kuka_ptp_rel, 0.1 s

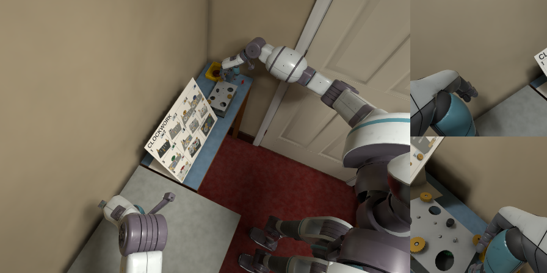R joints 23 54 -2 80 66 -62 -23, 650 -636 896, -3 -1 -100, 97 23 -3, 13, tips 21 34 153, 23 80 154, 8 54 92. L joints 81 66 -67 128 55 -80 61, 595 248 1149, 0 0 -100, -100 0 0, 119, tips 21 14 152, 30 -130 154, 6 -130 154. Torso joints 553. Base. Camera 347 258 1897, 21 -43 -88, -88 -47 2

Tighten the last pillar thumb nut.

R: PTP_REL {A1 0.45, A2 -0.42, A3 -0.54, A4 0.35, A5 -0.69, A6 -0.06, A7 0.76}
R: GRIP(13.9)
L: PTP_REL {A1 0.04, A2 -0.14, A3 -0.02, A4 -0.03, A5 -0.04, A6 -0.12, A7 0.04}
